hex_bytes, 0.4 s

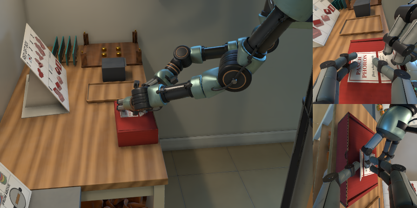R -35 733 1292, -61 57 -55, -62 -78 -12, 21, tips 0 -20 146, 12 19 147, -12 18 146. L -100 750 1277, -24 59 77, 97 20 15, 33, tips 0 26 145, 12 -25 146, -12 -23 146. Base. Camera 834, 0 50 87, 100 0 0

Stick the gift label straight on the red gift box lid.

8257C47BB800800800D45800800800800800800800800800800800800800800800AEB8008008008008008008007F3800800800800
